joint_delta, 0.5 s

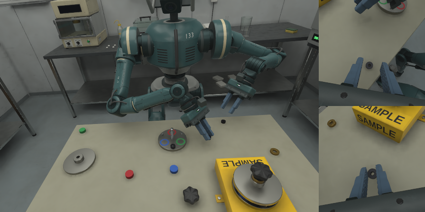R joints 48 13 -64 109 -148 76 29, 448 96 51, 45 49 -74, 74 -67 1, 18. L joints -16 68 9 144 -101 66 -14, 315 206 75, 30 -53 -79, -86 -51 0, 36. Torso joints 373. Base. Camera 952 -55 552, -82 -5 -57, 0 100 -8

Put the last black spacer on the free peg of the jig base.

R424638521708439585610490 L500500500499500500499500 B500500500
